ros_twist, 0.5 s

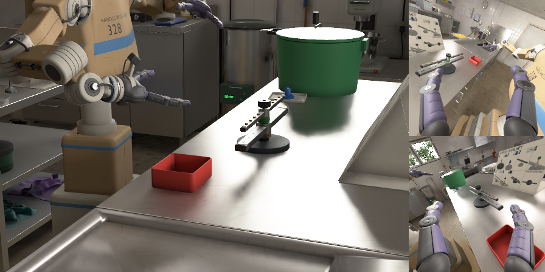R 370 -458 225, 56 82 -14, 75 -57 -34, 126, tips 0 -74 146, 0 74 147. L 312 146 324, 27 -96 -12, -86 -29 42, 126, tips 0 75 146, 0 -74 147. Base. Camera 809 -1997 585, -21 93 -29, 98 22 0

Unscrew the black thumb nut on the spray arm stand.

right_twist: {linear: {x: 0.002, y: -0.006, z: -0.003}, angular: {x: 0.00, y: 0.00, z: 0.00}}
right_gripper: {position: 0.126}
right_thumb: {thumb_x: 0.000, thumb_y: 0.000, thumb_z: 0.000}
right_index: {index_x: 0.000, index_y: 0.000, index_z: 0.000}
left_twist: {linear: {x: 0.003, y: -0.006, z: 0.000}, angular: {x: 0.00, y: 0.00, z: 0.00}}
left_gripper: {position: 0.126}
left_thumb: {thumb_x: 0.000, thumb_y: 0.000, thumb_z: 0.000}
left_index: {index_x: 0.000, index_y: 0.000, index_z: 0.000}
cmd_vel: {linear: {x: 0.038, y: -0.198}, angular: {z: -0.223}}
